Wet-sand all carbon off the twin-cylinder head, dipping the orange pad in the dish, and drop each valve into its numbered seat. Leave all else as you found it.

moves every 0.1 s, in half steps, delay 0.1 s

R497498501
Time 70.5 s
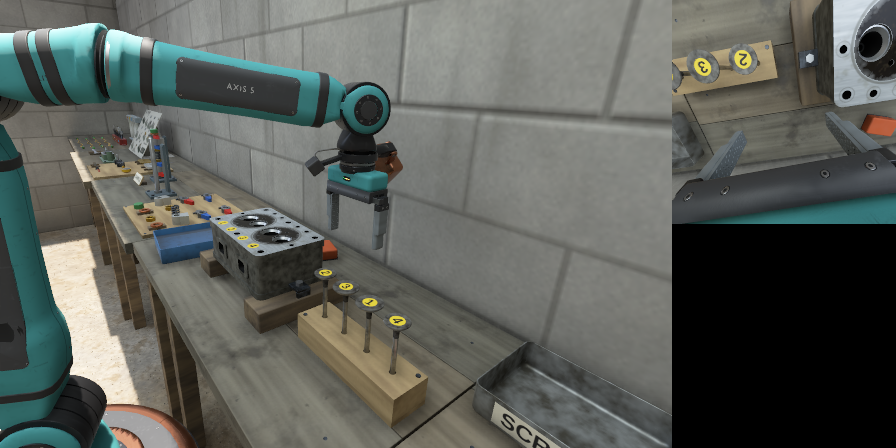C520 R511564408500600500435500576110

R495498518501496498500
R489498544504488497495
R483502573506476494500
R480506594509466491492
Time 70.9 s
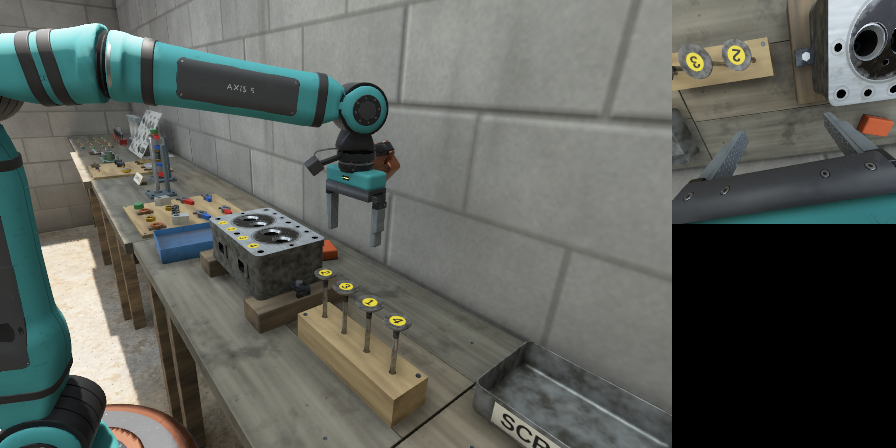C520 R510564412501600501432500573105

R478510602512458491500
R478510602513454489492
R479514596515454490500
R479516591516454493493
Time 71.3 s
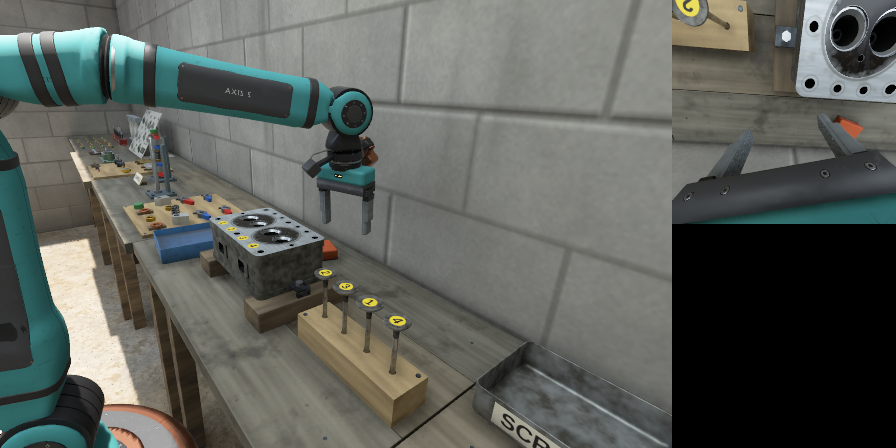C520 R507566428505600508417500555089

R480520585516454493500
R481522583516454495496
R481524581516454495500
R481526581518454496500
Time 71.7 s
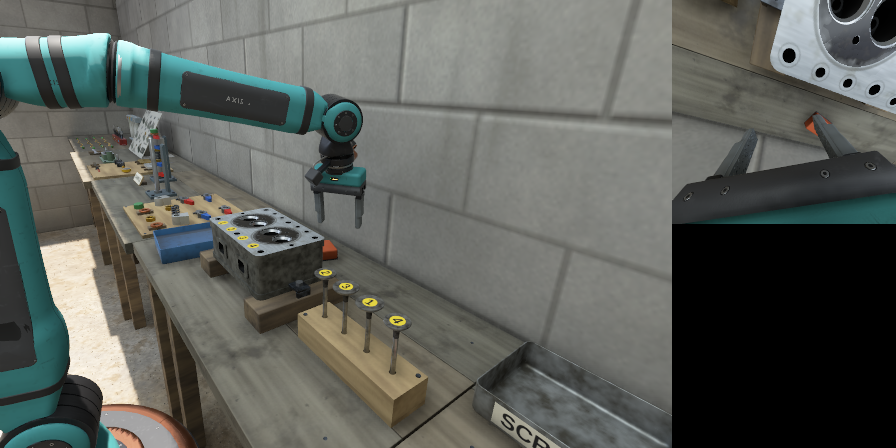C520 R505569442506598517405500532078

R479528580518454496500
R479532580517454498500
R479536580516454500500
R479542580518452501500
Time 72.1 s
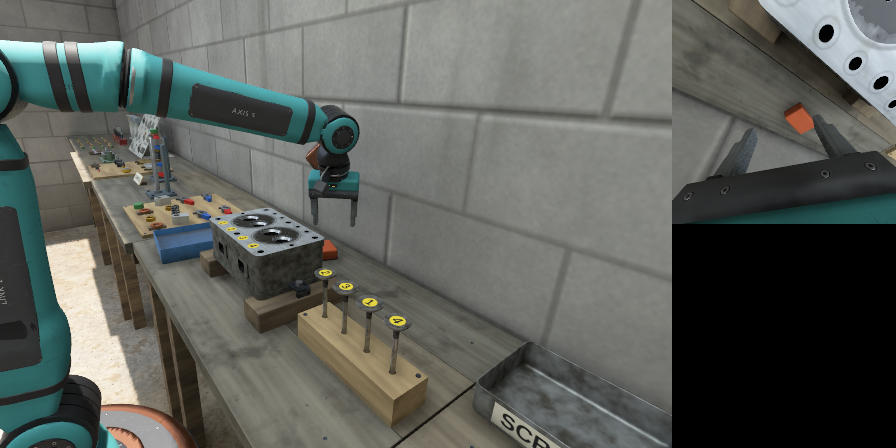C520 R501574456502596527400500505078

R477548583517454502500
R476556585517454502500
R476558580514462503500
R479552566512470502500
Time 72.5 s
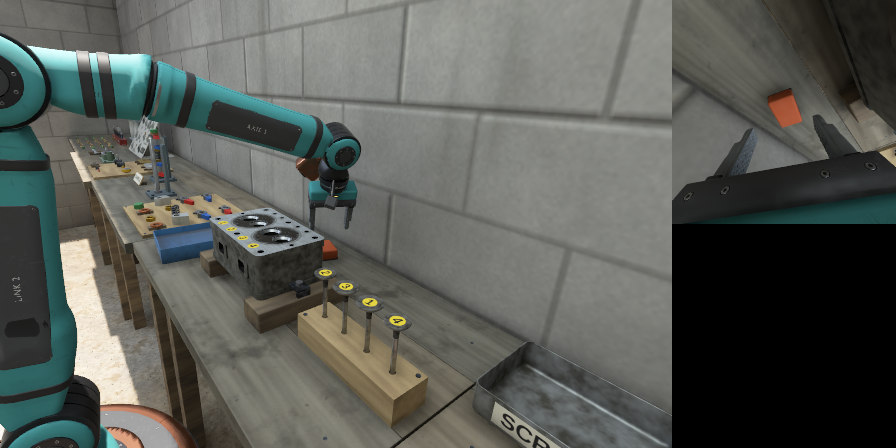C520 R498583470492593535402500479078

R485536544508480502500
R491518525
hold
hold
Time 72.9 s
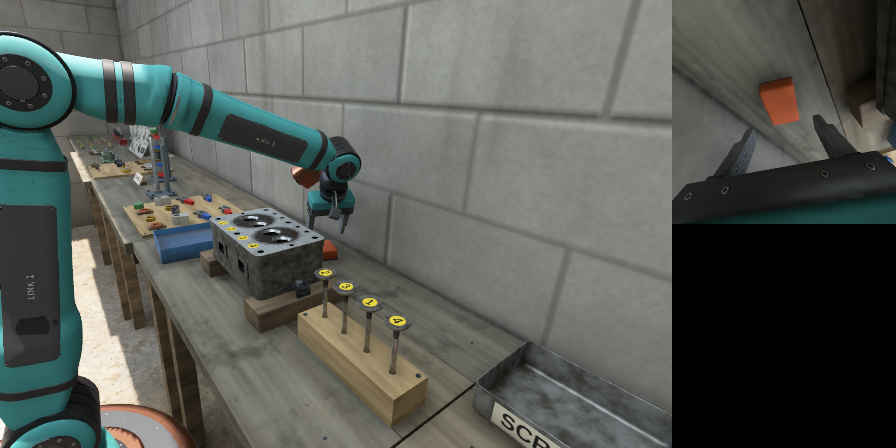C520 R496589477487592538405500468078

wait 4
R497496496
hold
hold
R498496499
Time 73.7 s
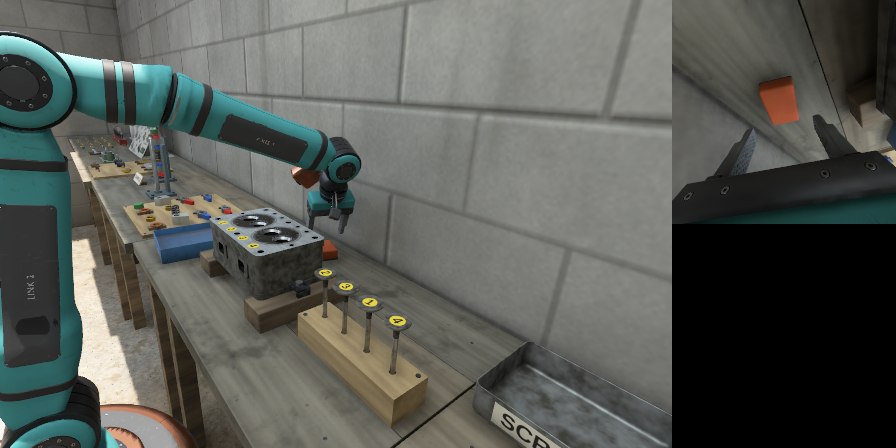C520 R496589477487592538405500468078

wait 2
R498500499500500500494
R497514501
R497532501500502500497
R497546501
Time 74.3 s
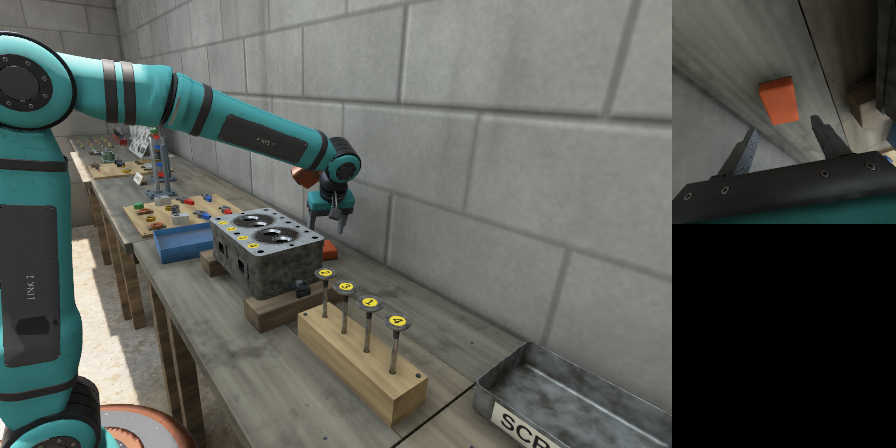C520 R496590477487592538405500468072

R498552499
R498548499
R498540499
R498524499
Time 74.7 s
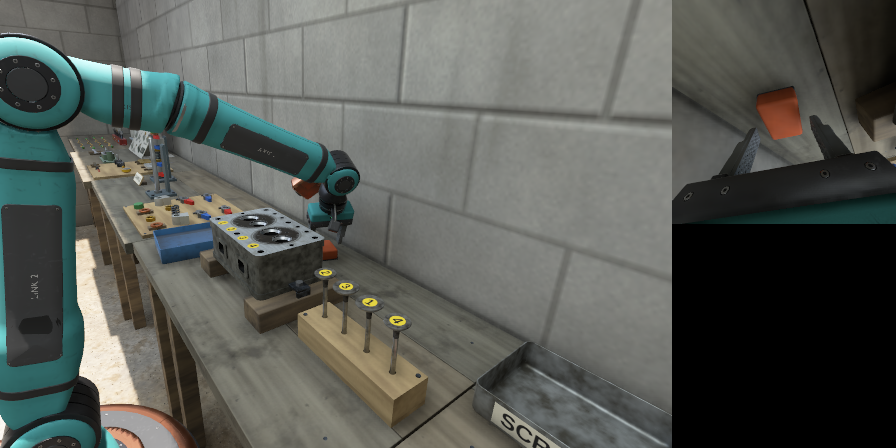C520 R496598477487592538405500469070

R498512499
hold
hold
hold
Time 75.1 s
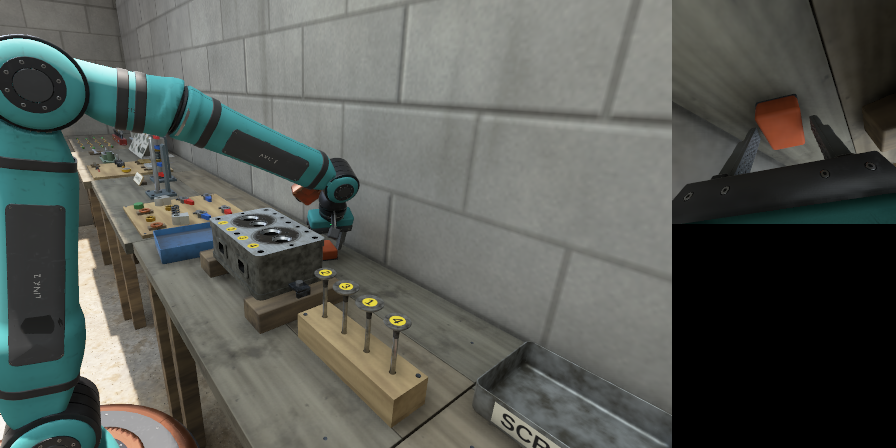C520 R496601477487592538405500469070

R498498499500500500460
R498498499500500500460
R498498499500500500460
R498498499500500500490
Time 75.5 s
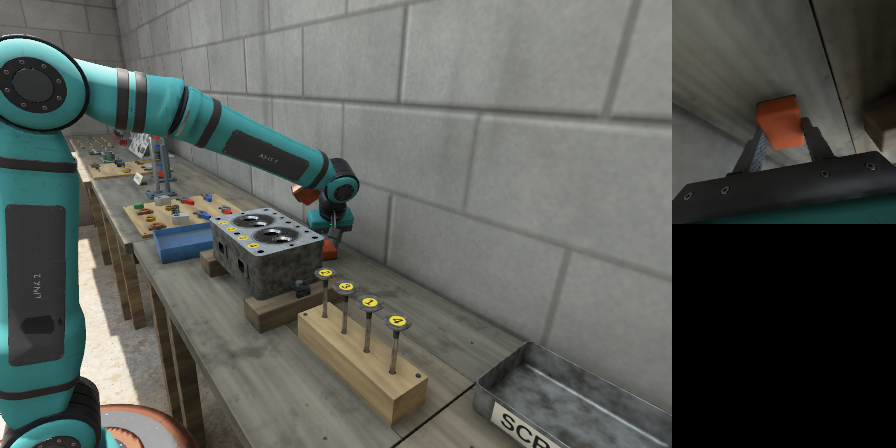C520 R496601477487592538405500469046

R498498499500500500490
R498498499500500500490
R498496499500500500490
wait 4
R498470499
R496440500500502500500
R488404500500506500500
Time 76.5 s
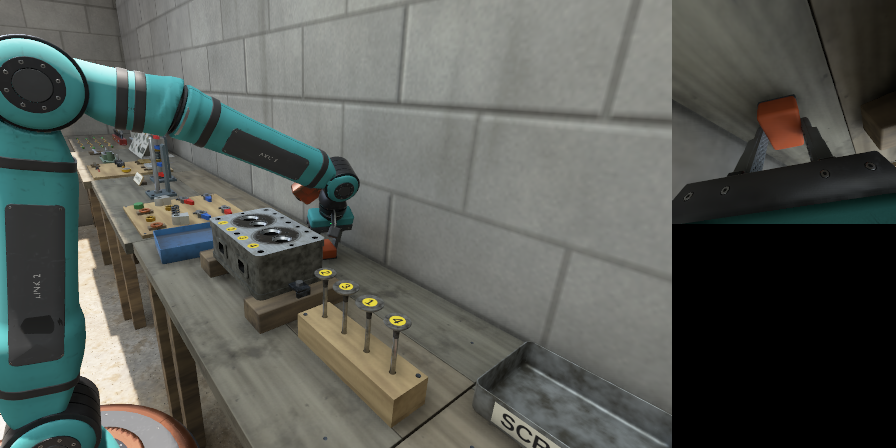C520 R496599477487592538405500469045

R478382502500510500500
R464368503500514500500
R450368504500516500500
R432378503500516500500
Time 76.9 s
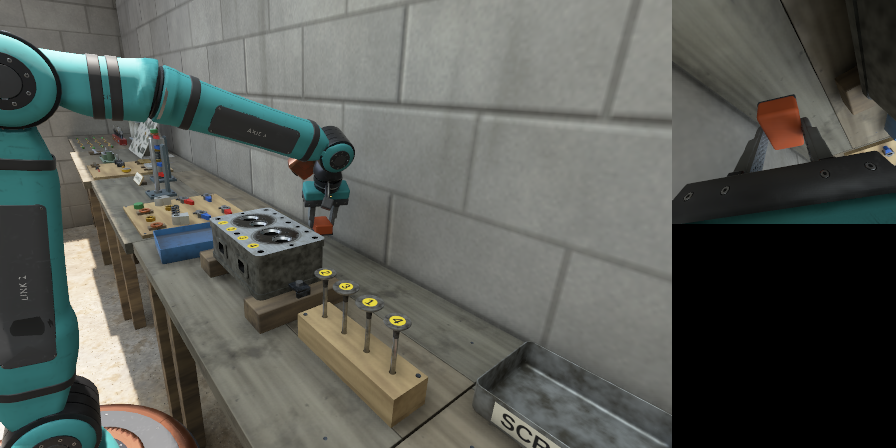C520 R492581478489592538403500474045

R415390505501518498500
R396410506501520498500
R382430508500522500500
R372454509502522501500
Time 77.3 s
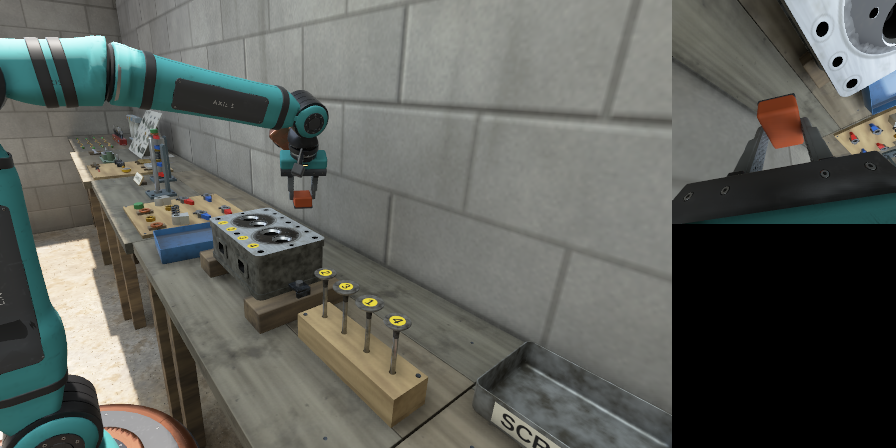C520 R478563479494592539401500485044

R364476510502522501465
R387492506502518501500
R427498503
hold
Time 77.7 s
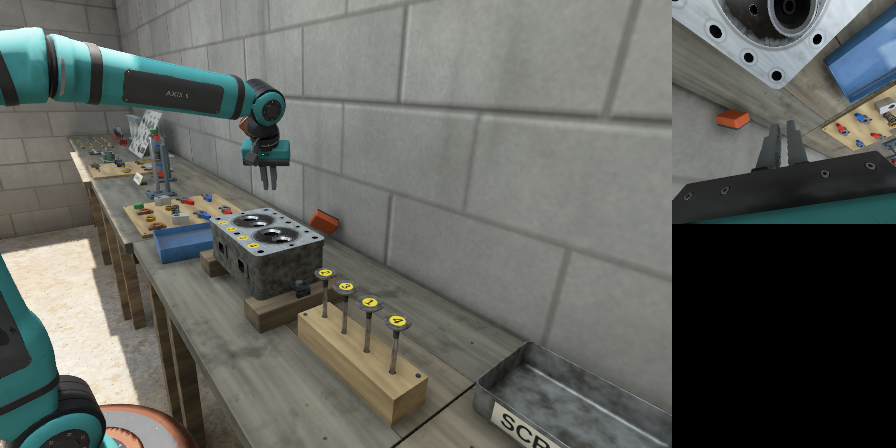C520 R458560480499592540400500497000

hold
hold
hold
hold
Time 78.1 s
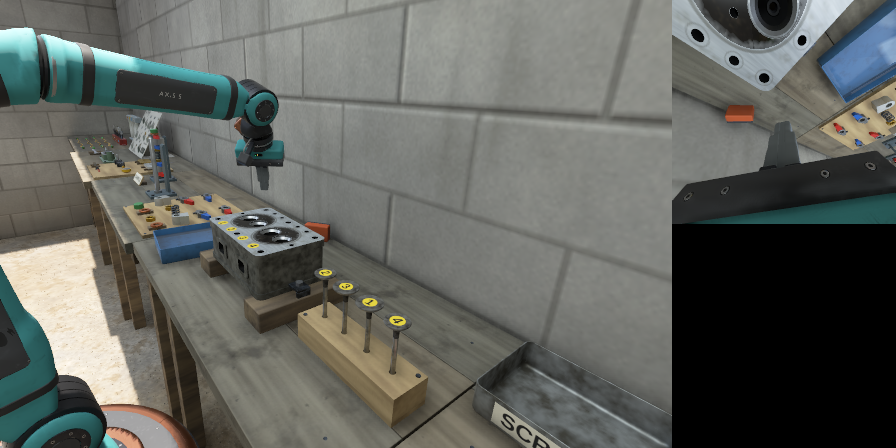C520 R456560481499592540400500498000

R508506507496492500500
R515514515491484500510
R523524524485474498508
R527526526481466497509
R526526523478462495500
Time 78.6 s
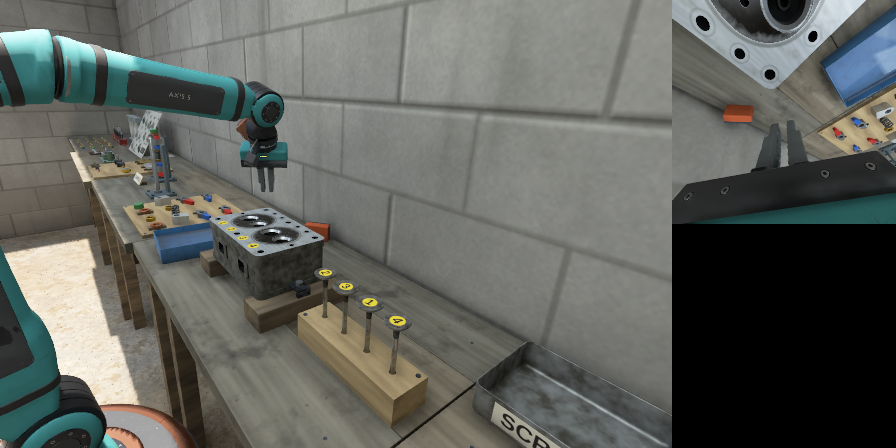C520 R458562483496593536400500491006

R525526521476460494510
R523526520476458494500
R523524520477458492510
R523522517478458490500
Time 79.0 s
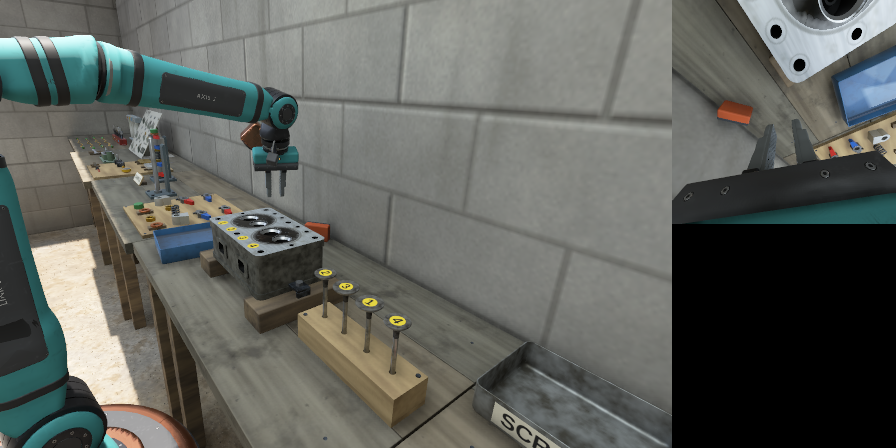C520 R462567487493597522405500469023

R523522517479460488509
R524522515479460488500
R523520517480460487508
R525520516480460487500
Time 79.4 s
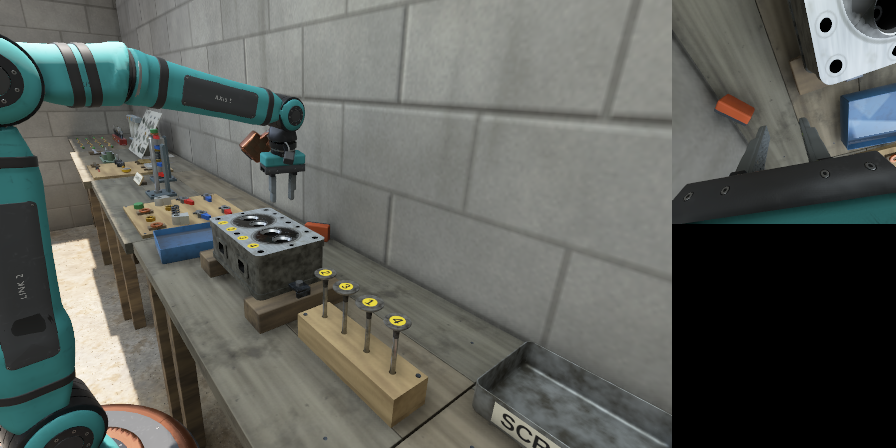C520 R466571490495600509415501447042

R524518515481460485504
R524520518482458483500
R524518518485458482500
R526518519486458481500
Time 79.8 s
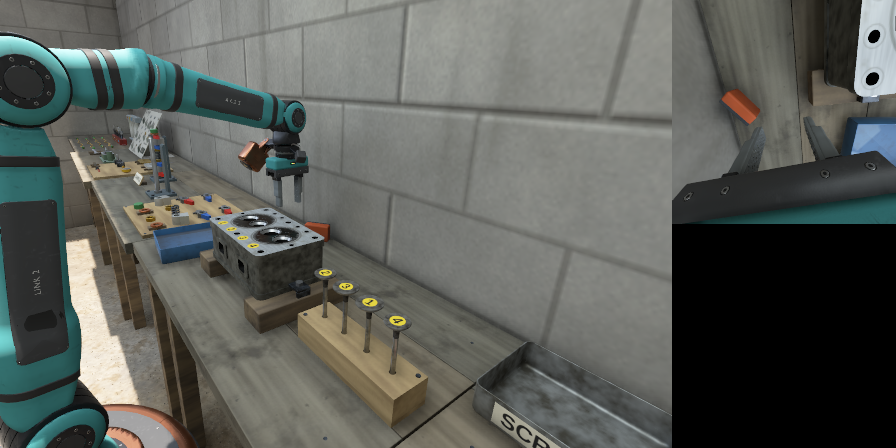C520 R470574493503600497430500429054

R528520520486460481500
R530520521487460479500
R530520521489460478500
R530520524489458478500
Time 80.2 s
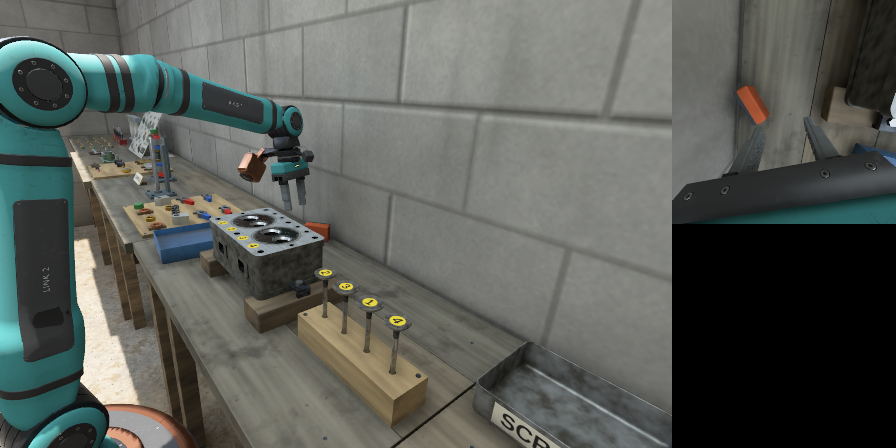C520 R475578496515598491449500414054

R531522526492460477500
R534524530492460477500
R534524533494462478500
R532522529496468482500
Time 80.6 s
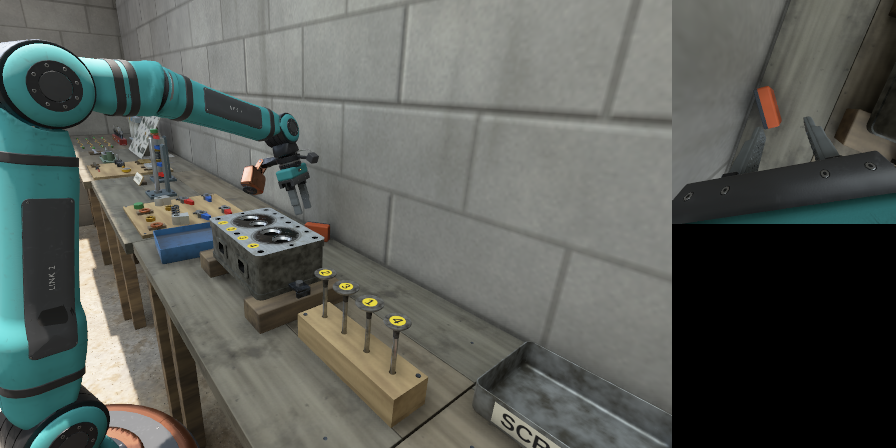C520 R481582501530595491470500405054

R526518523499476486500
R517510514500486491500
R508504507
hold
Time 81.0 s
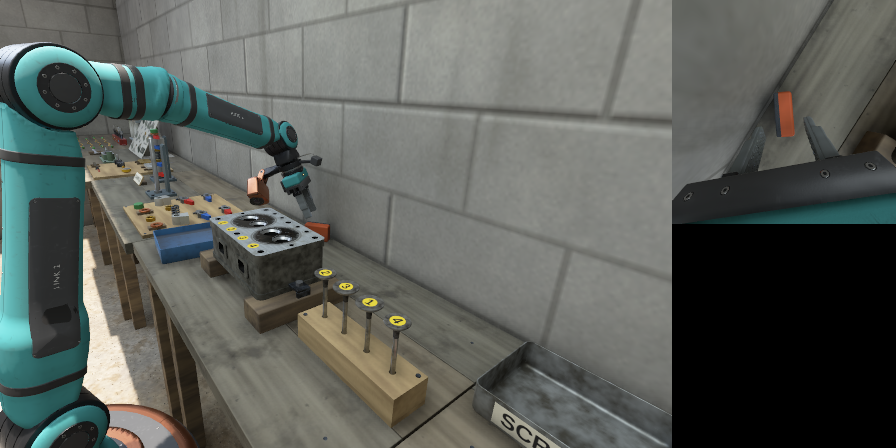C520 R485586505539592494486500401054

hold
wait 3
R500498496
hold
hold
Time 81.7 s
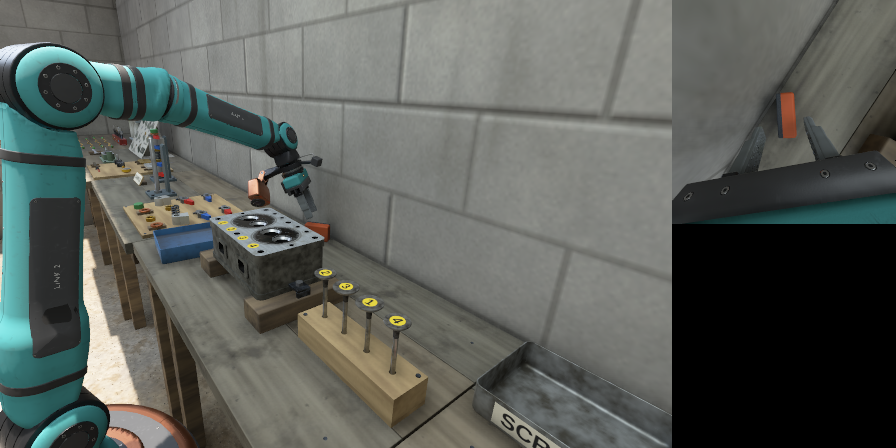C520 R486586506540591495486500401054

hold
R502514496500500500497
R502530496498500499496
R500546496
R500552496
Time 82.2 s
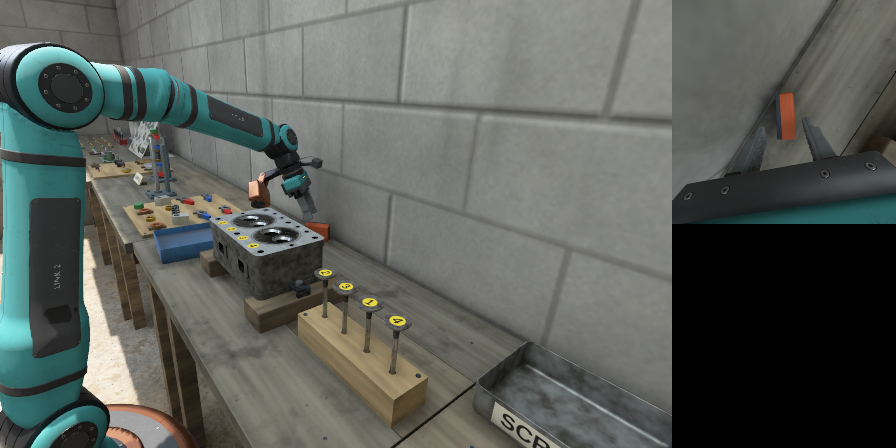C520 R486588505540591495486500401050

R499546497
R499536497
R499522497
R499510497
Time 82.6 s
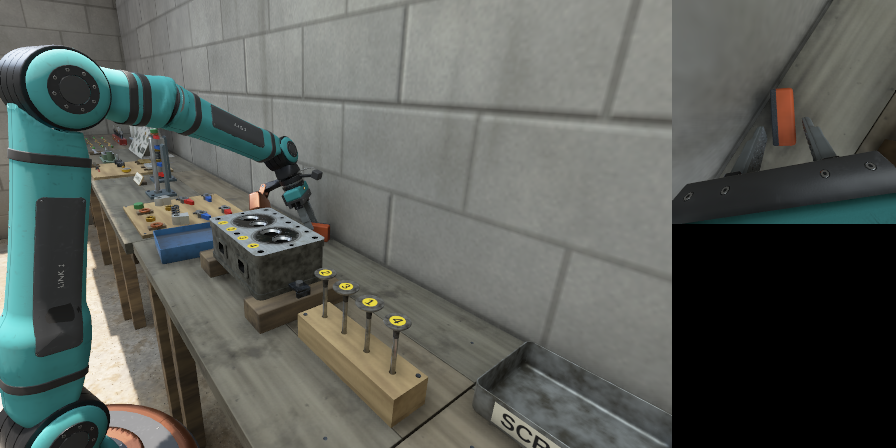C520 R486596505540591494486499401050

hold
R499498497500500500460
R499498497500500500460
R499498497500500500463
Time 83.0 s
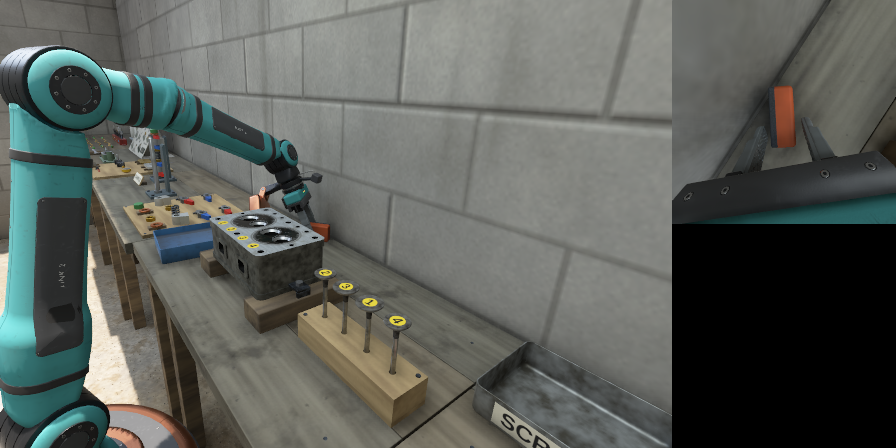C520 R486598505540591494486499401038

hold
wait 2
R496490500500508500500
R491480500500516500500
R481470501500530500500
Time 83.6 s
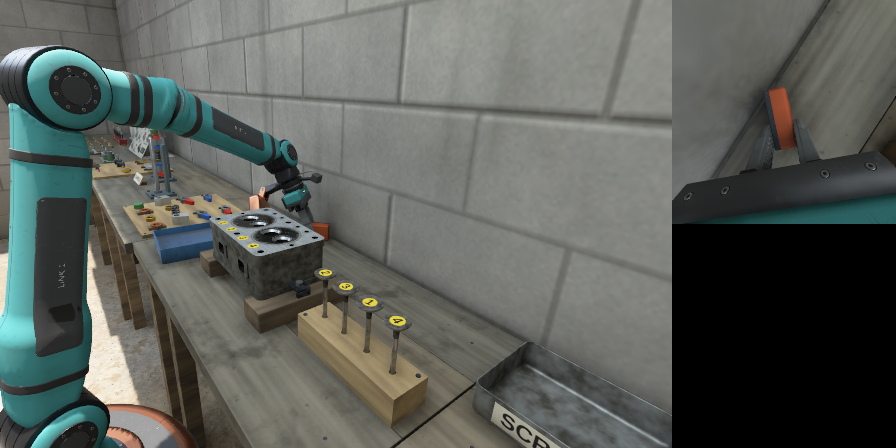C520 R486598505540591494485499401027

R471466502501540498500
R461466504501546498500
R456468505501548498500
R451470505500548500500
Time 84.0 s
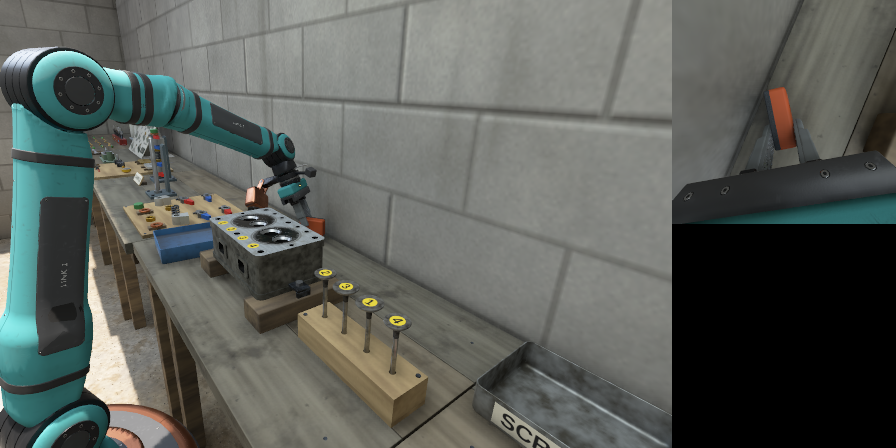C520 R482593506539591486466500406027

R446472507500548500500
R442474507500548500500
R435476505500550500500
R432478503500550500500
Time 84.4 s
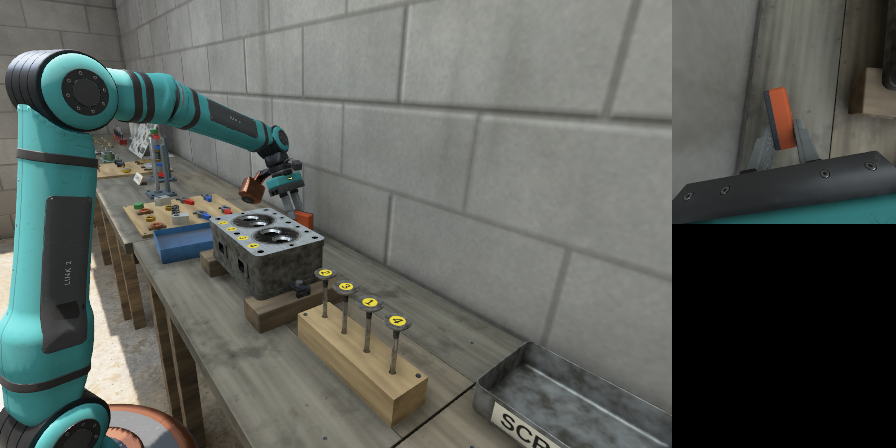C520 R473589507533591476441500419027

R430482502500550500500
R426484502500548500500
R424484501500548500500
R423486499499548502500
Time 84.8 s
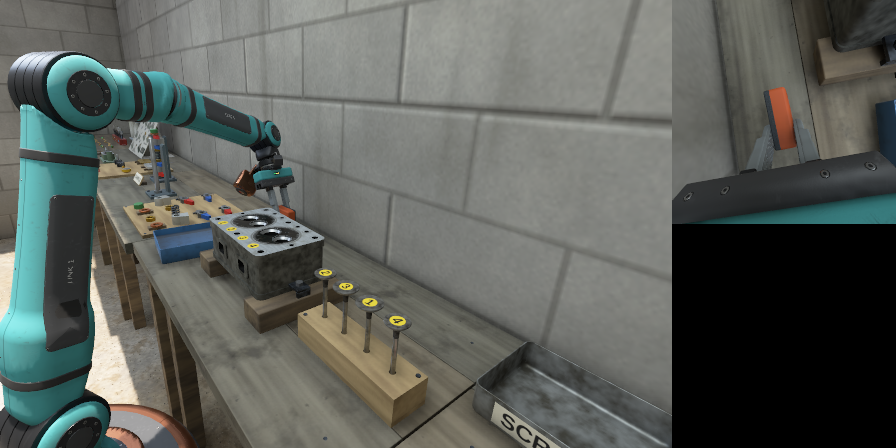C520 R462586508526591468421500439027

R423488499499548506500
R426490498497548510500
R429492497495548513500
R435494498496546516500
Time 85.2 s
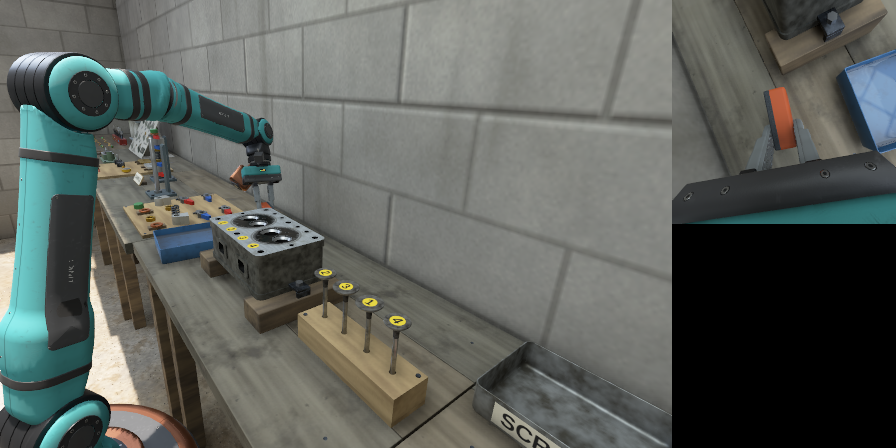C520 R449585508514591461407498463027

R441494499496546520500
R448496499496544523500
R456496501497542526500
R463498500499542527500
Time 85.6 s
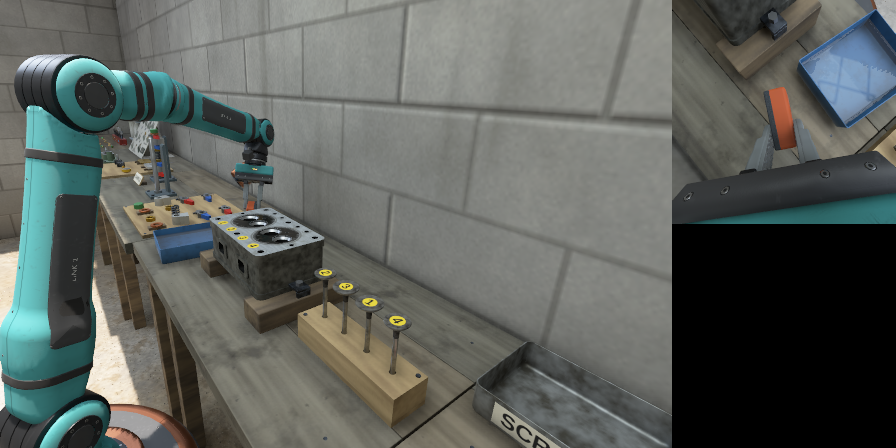C520 R439584509494591458401488489027

R471500502501542528500
R480502503503542527500
R486502504505540528500
R494504503507540529500
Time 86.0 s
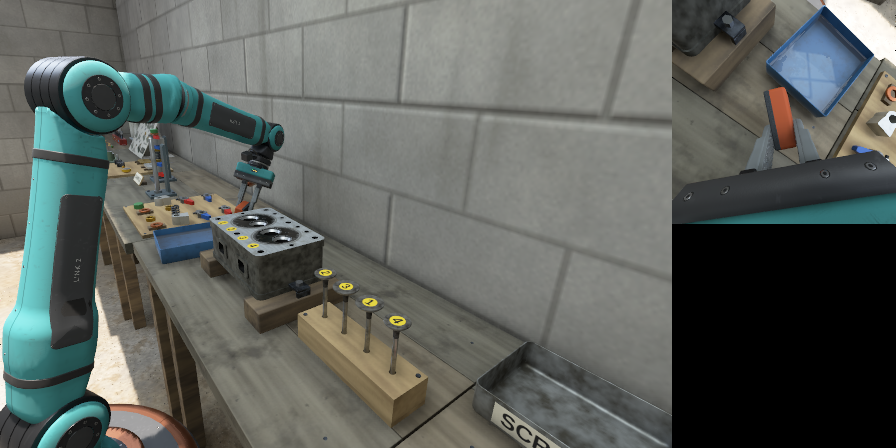C520 R433585509470588463405473512027

R498504504507540529500
R503506506510540528500
R505506507511540526500
R507508508513540526500
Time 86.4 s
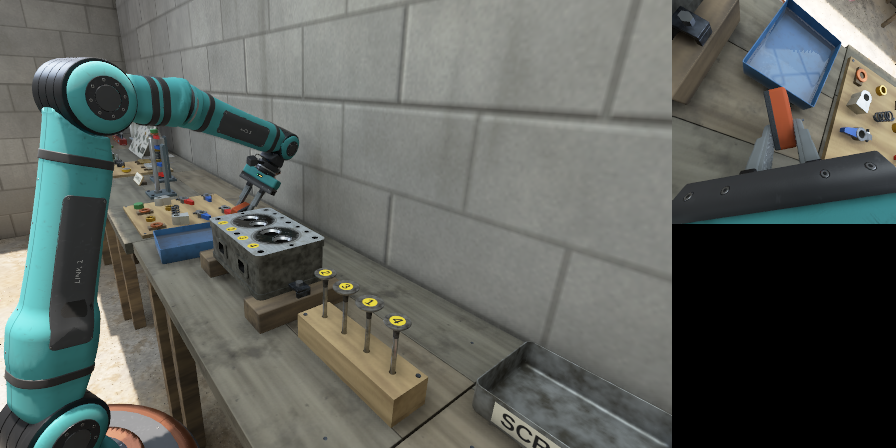C520 R433586510449582475415457532027

R510508508514540524500
R509510509515542522500
R509512509513542521500
R509514509514544519500
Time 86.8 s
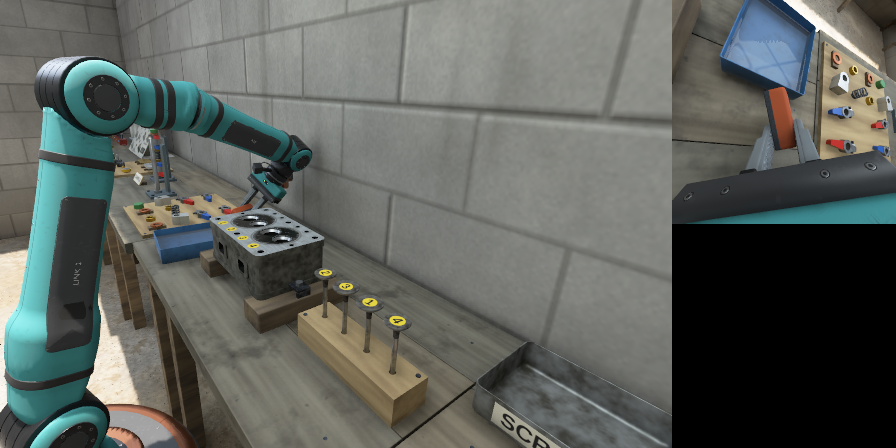C520 R434588512434575495431443546027

R510516508515544515500
R508516507514542512500
R507516504511540509500
R505516503508534507500
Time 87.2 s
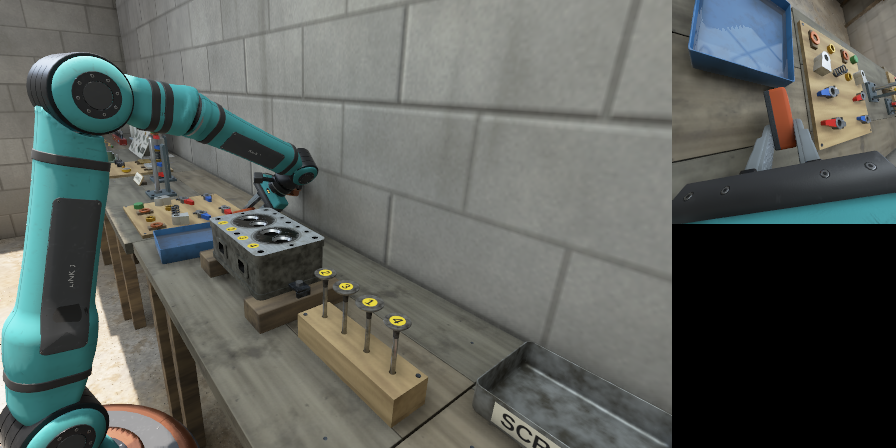C520 R435591514429568518450433555027

R504516502505528503500
R500518500504518502500
R498522499
R499520497502506501500
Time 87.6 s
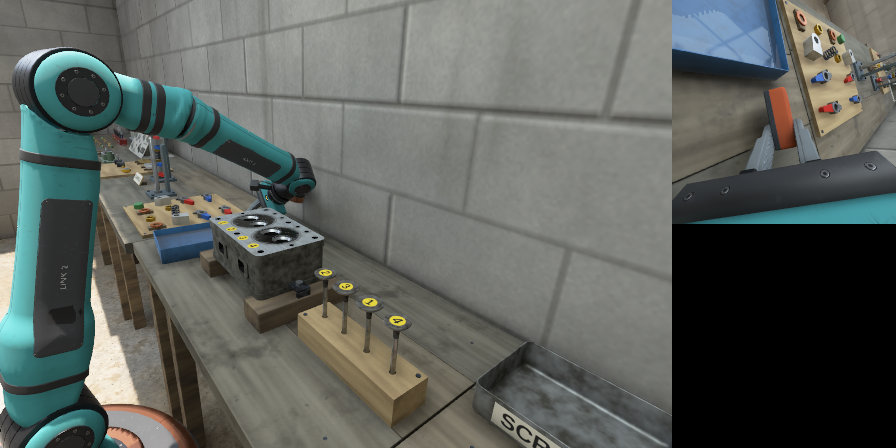C520 R436594515431565533462430560027

R499516497500502500514
R499508497
hold
hold
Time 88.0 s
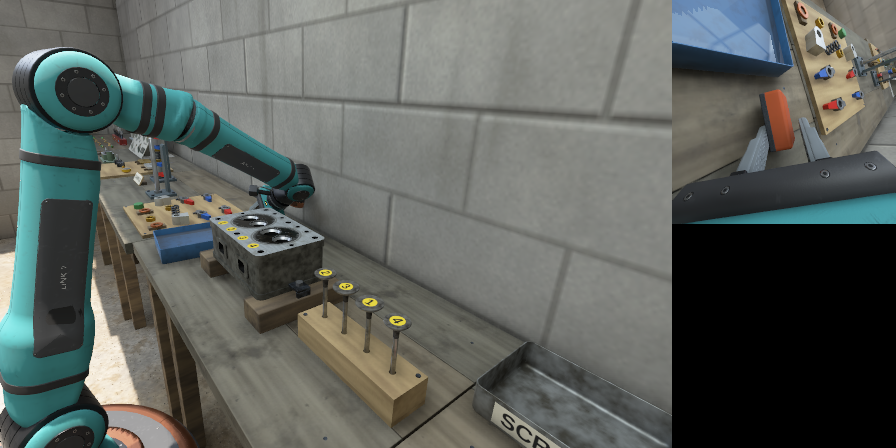C520 R436597515432565534464430561041

hold
hold
R506490497
R511484492501500498511
R517476486500502496500
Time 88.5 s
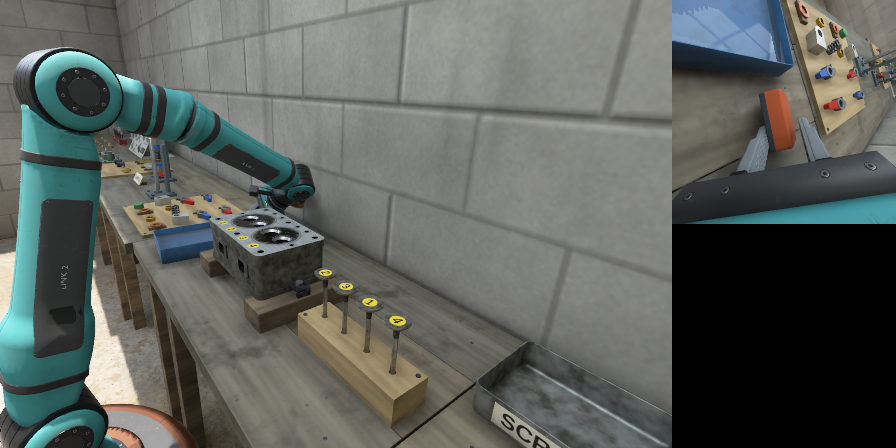C520 R437597515432565534463430561041

R518472485499504490515
R516472484497506485500
R510476485495508477512
R506478485493510467500
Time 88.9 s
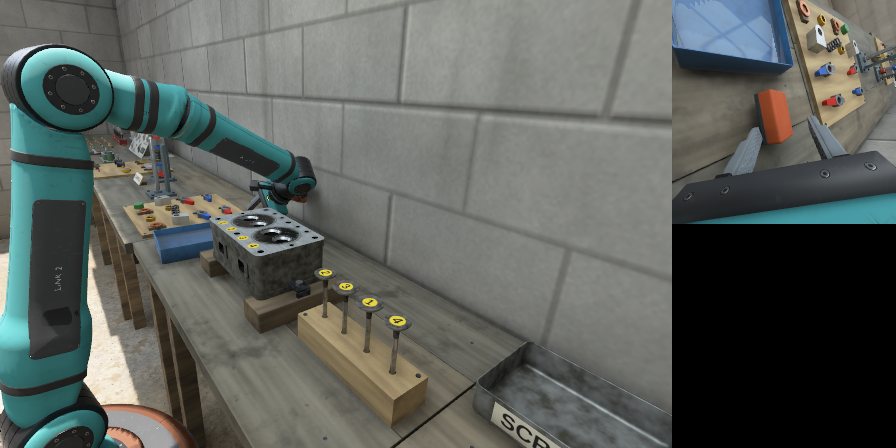C520 R440593512437569535461433563074

R502478485491512458500
R496480486490512456500
R494482490491514454500
R491486491491514454500
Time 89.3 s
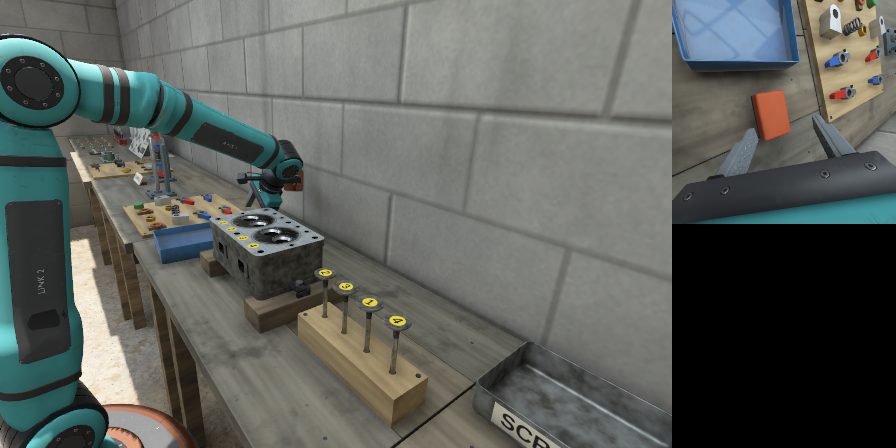C520 R440590510456583534452446569076

R490488492489514453500
R489490494489514453500
R489492496491514454500
R489496496491514454500
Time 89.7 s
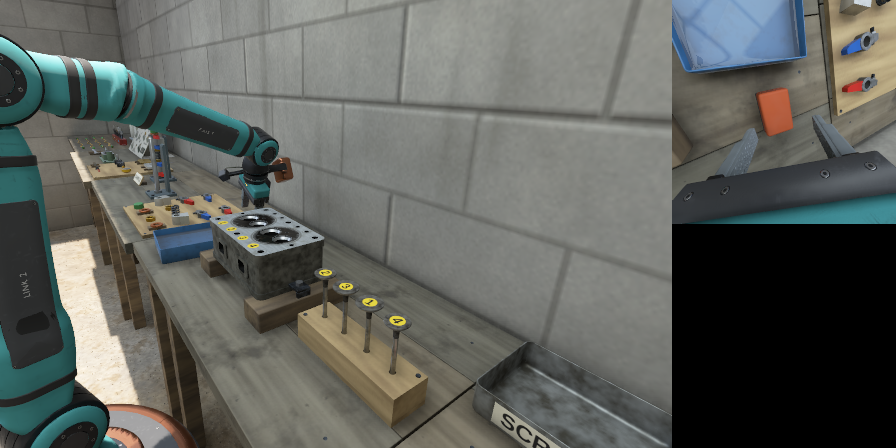C520 R438589509482593531445464576076

R489496499491514454500
R491498500491512454500
R492498502491512454500
R492500502492512457500
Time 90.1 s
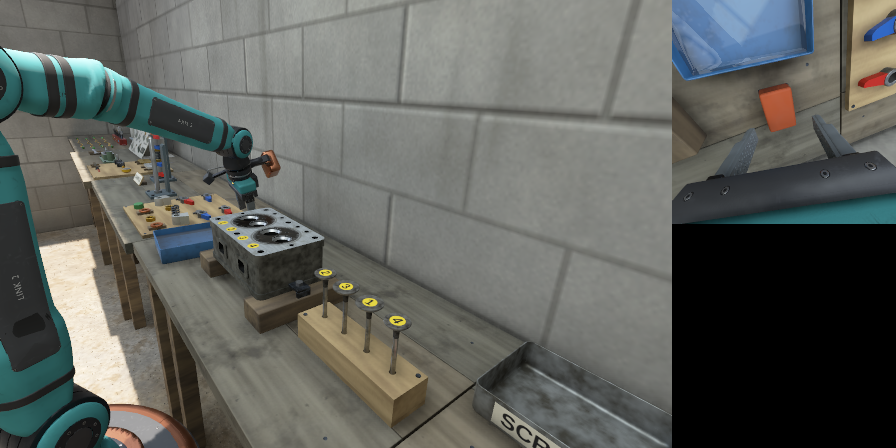C520 R437589509509596526445483581076

R494500503493510464500
R496500503495508472500
R499500502496506477500
hold
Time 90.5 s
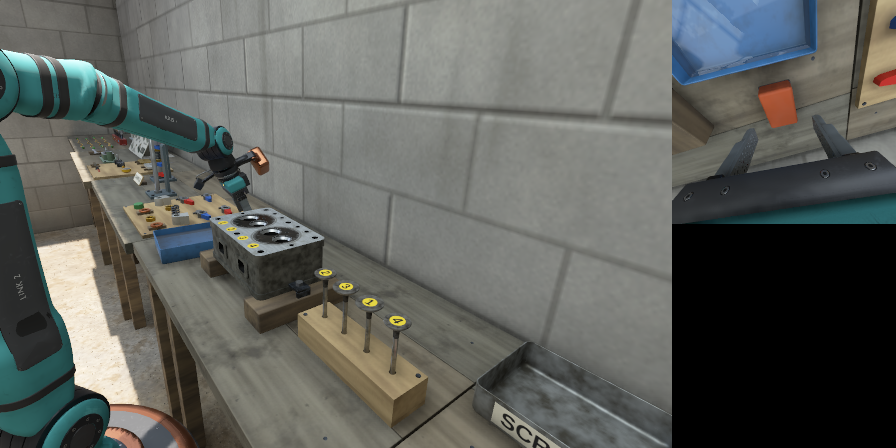C520 R436589510530593521447497585076

hold
hold
hold
hold
R501514498500500500496
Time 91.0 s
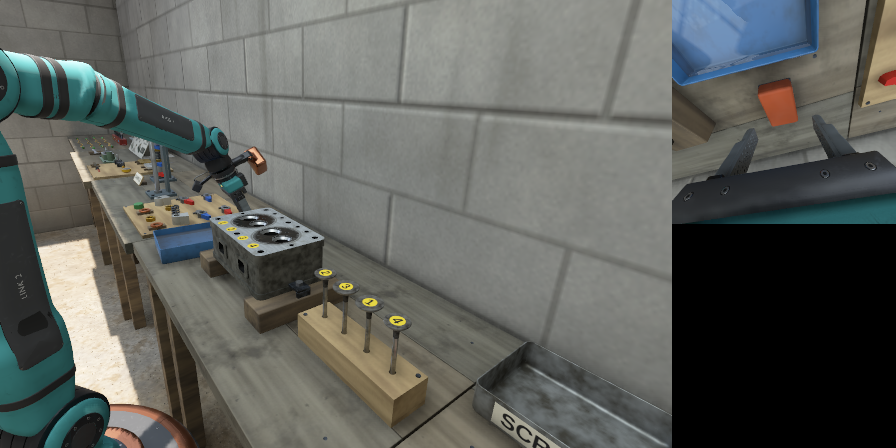C520 R436589510534592520448500586076

R504532497500500500494
R506546497
R505552496
R504546497
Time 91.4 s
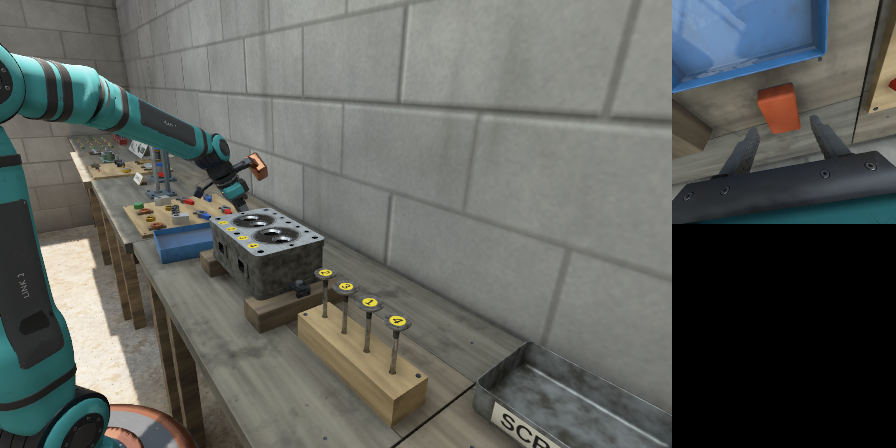C520 R436595510534592520448500586070

R501538498
R501524498
R499510497
hold
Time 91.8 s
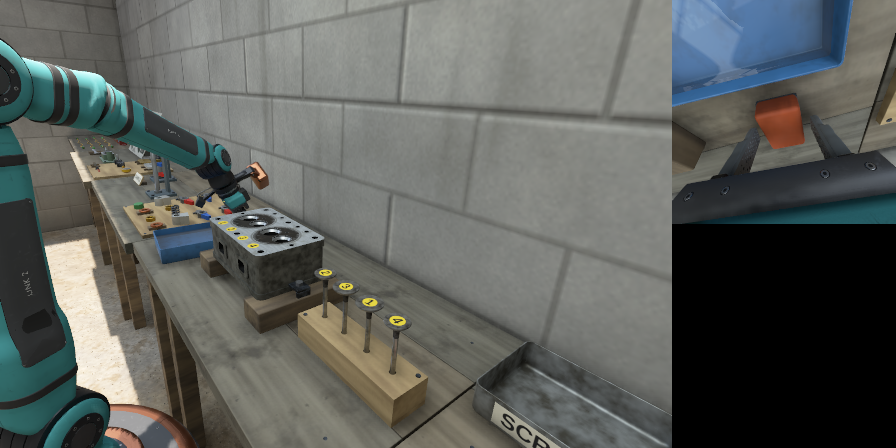C520 R437601510534592520448500586070

hold
hold
R499498497500500500460
R499498497500500500460
R499498497500500500460
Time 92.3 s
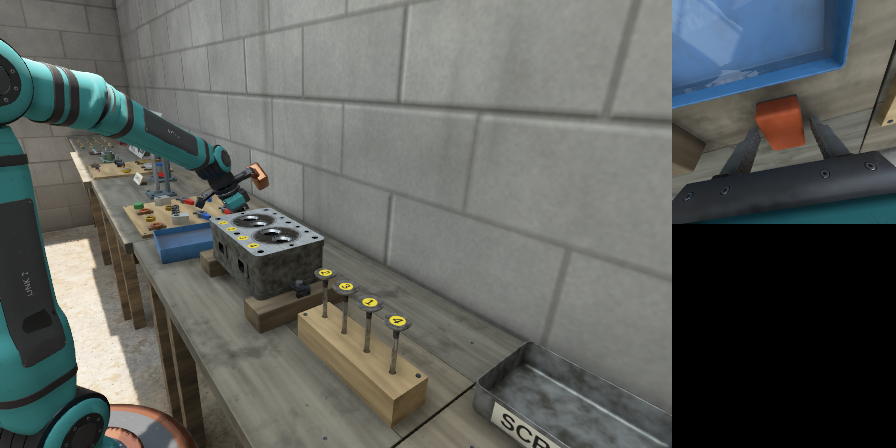C520 R437601510534592520448500586058

R501498498500500500460
R501498498500500500490
R501498498500500500490
R501498498500500500490
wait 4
R497470496500496500500
